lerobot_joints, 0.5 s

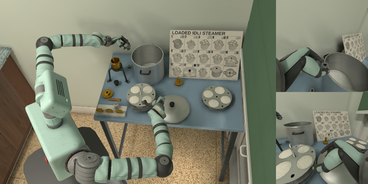R joints 71 43 -70 96 61 -35 94, 542 37 122, -12 70 -71, 98 18 2, 28, tips 12 11 105, 13 67 105, 5 37 62. L joints 76 94 -83 94 87 -16 86, 604 406 222, 43 -63 -65, -83 -56 -1, 8, tips 13 -25 104, 13 -54 105, 6 -37 56. Torso joints 250. Base. Camera 99 -801 1412, 25 57 -78, 85 -52 -12
{"right_j1.pos": 70.6, "right_j2.pos": 42.9, "right_j3.pos": -69.8, "right_j4.pos": 96.1, "right_j5.pos": 61.1, "right_j6.pos": -35.3, "right_j7.pos": 94.0, "right_grip.pos": 35, "right_thumb_x.pos": 12.5, "right_thumb_y.pos": 11.3, "right_thumb_z.pos": 104.8, "right_index_x.pos": 12.9, "right_index_y.pos": 67.2, "right_index_z.pos": 105.4, "right_middle_x.pos": 5.3, "right_middle_y.pos": 36.7, "right_middle_z.pos": 62.4, "left_j1.pos": 75.8, "left_j2.pos": 93.7, "left_j3.pos": -82.7, "left_j4.pos": 94.4, "left_j5.pos": 87.5, "left_j6.pos": -16.0, "left_j7.pos": 86.0, "left_grip.pos": 10, "left_thumb_x.pos": 12.7, "left_thumb_y.pos": -24.5, "left_thumb_z.pos": 104.2, "left_index_x.pos": 13.3, "left_index_y.pos": -53.8, "left_index_z.pos": 105.2, "left_middle_x.pos": 5.6, "left_middle_y.pos": -37.1, "left_middle_z.pos": 56.3, "t1.pos": 249.6, "forward.pos": 0.0, "left.pos": 0.0, "turn_left.pos": 0.0}

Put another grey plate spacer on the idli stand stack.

{"right_j1.pos": 70.6, "right_j2.pos": 42.8, "right_j3.pos": -69.8, "right_j4.pos": 96.1, "right_j5.pos": 61.1, "right_j6.pos": -35.3, "right_j7.pos": 94.0, "right_grip.pos": 34, "right_thumb_x.pos": 12.7, "right_thumb_y.pos": 11.3, "right_thumb_z.pos": 104.8, "right_index_x.pos": 13.5, "right_index_y.pos": 67.5, "right_index_z.pos": 105.5, "right_middle_x.pos": 5.3, "right_middle_y.pos": 36.8, "right_middle_z.pos": 62.8, "left_j1.pos": 76.0, "left_j2.pos": 94.3, "left_j3.pos": -73.3, "left_j4.pos": 116.2, "left_j5.pos": 58.0, "left_j6.pos": -36.9, "left_j7.pos": 131.8, "left_grip.pos": 0, "left_thumb_x.pos": 13.8, "left_thumb_y.pos": -29.4, "left_thumb_z.pos": 103.3, "left_index_x.pos": 13.9, "left_index_y.pos": -49.1, "left_index_z.pos": 104.1, "left_middle_x.pos": 5.5, "left_middle_y.pos": -37.1, "left_middle_z.pos": 56.2, "t1.pos": 249.5, "forward.pos": 0.0, "left.pos": 0.0, "turn_left.pos": 0.0}
